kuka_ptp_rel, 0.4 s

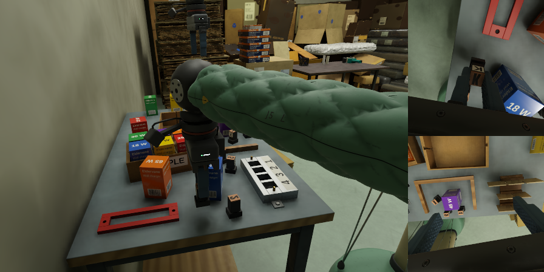R joints -19 116 0 114 -74 62 -156, 616 -583 302, 0 0 -100, 0 -100 0, 110. L joints 62 18 -77 89 62 -92 61, 770 -83 79, 0 0 -100, -11 -99 0, 19. Torso joints 798. Camera 873 293 372, -26 -87 -41, -95 31 -5

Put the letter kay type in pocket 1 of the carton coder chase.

R: PTP_REL {A1 -0.03, A2 0.00, A3 0.03, A4 -0.05, A5 0.04, A6 0.02, A7 -0.05}
L: PTP_REL {A1 5.57, A2 0.35, A3 -2.30, A4 4.51, A5 5.94, A6 -1.50, A7 -27.51}
L: GRIP(0.0)
